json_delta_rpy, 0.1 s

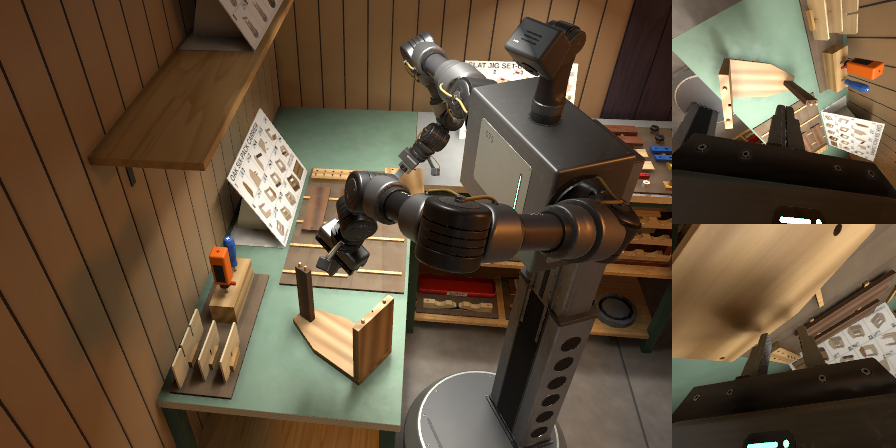R 143 -605 77, 59 -18 -79, 60 74 28, 38. L 527 21 352, 18 -32 -93, 44 -82 37, 0. Base. Camera 745 919 1264, -19 -74 -65, -96 27 -3

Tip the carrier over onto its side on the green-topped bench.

{"right": {"position": {"x": -3.7, "y": 2.1, "z": 1.9}, "rotation": {"roll": 1.0, "pitch": -2.0, "yaw": -2.1}}, "left": {"grip": 0.05}}
